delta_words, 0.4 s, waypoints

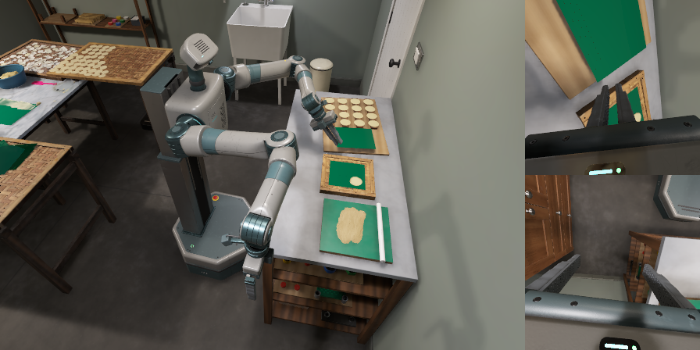R -26 921 439, 0 100 0, 26 0 96, 128. L 372 1028 1206, 60 76 -24, 71 -65 -28, 14. Base. Camera 1971, -1 72 69, 100 1 0

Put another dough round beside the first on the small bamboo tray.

R right 0 tipaway 0 L left 16 down 2 away 167 tipaway 1 ccw 8 tipleft 2 B500500500
